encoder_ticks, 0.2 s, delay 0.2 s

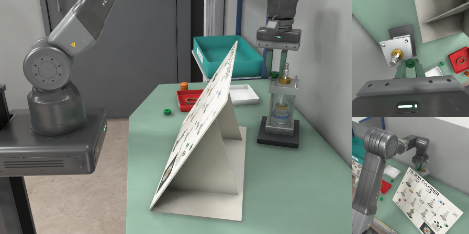R joints -10 46 63 0 71 -57, 665 44 176, 0 0 -100, -92 39 0, 22. Torso joints 502. Base. Camera 373 -956 531, 1 90 -44, 100 -2 -2
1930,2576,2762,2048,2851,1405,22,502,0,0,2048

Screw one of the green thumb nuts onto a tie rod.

1929,2576,2762,2046,2853,2042,0,502,0,0,2048
